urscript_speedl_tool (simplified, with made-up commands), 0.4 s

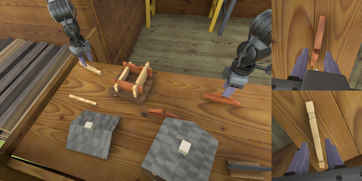R -327 557 636, 0 100 0, -58 0 -81, 36. L 339 534 373, 0 100 0, 39 0 92, 36. Camera 621, -7 80 59, 100 9 0

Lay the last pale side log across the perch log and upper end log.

right: speedl(in_tool([-0.002, 0.001, 0.078, 0.00, -0.02, 0.00]), a=5)
right: rq_move(158)
left: speedl(in_tool([0.000, 0.000, 0.000, 0.00, 0.00, 0.00]), a=5)
left: rq_move(157)
